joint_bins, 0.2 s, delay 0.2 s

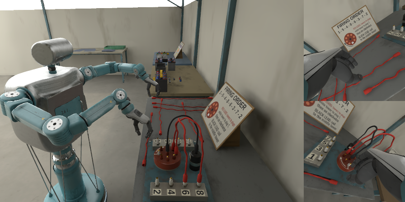R joints 87 15 -69 83 41 -87 61, 622 -43 182, 3 1 -100, 100 -1 3, 27, tips 16 26 124, 21 68 125, 4 68 125. L joints 37 87 -25 107 74 -56 43, 507 453 179, 9 -21 -97, -96 -28 -3, 32, tips 15 -23 125, 21 -71 125, 4 -70 125. Torso joints 268. Base. Camera 921 -740 699, -31 86 -41, 94 33 -2

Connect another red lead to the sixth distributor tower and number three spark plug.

123 125 116 122 120 137 111 73 128 128 128 128 128 128 128 128 128 122 123 121 132 100 123 133 85 128 128 128 128 128 128 128 128 128 128 128 128 128
